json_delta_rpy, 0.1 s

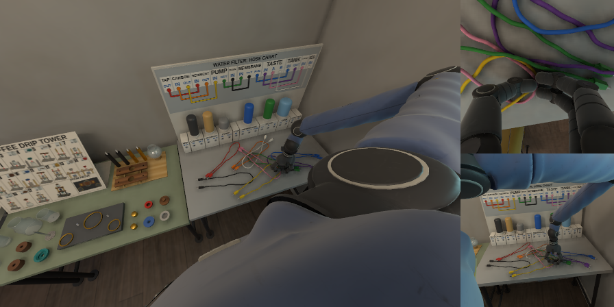R 389 -636 9, 0 0 -100, -55 -83 0, 0, tips 0 -12 159, 15 6 160, -15 8 161. Base. Head -34 52. Camera 115 -53 904, 51 -35 -79, -57 -82 0

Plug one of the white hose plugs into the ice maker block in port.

{}
